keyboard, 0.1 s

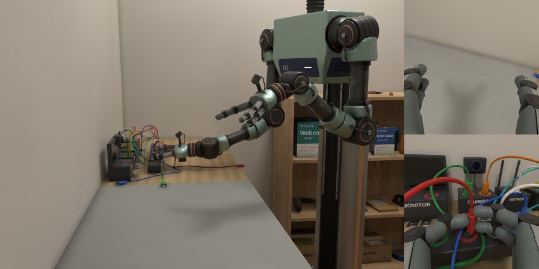R -206 364 1640, -99 10 8, 7 -7 100, 4, tips 0 -11 128, 12 10 130, -12 10 130. L 85 158 1158, -83 41 -38, -41 0 91, 126, tips 0 75 145, 12 -74 147, -12 -74 147. Base. Camera 1228, 0 17 99, 100 1 0

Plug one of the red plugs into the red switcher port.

R> s1 x4
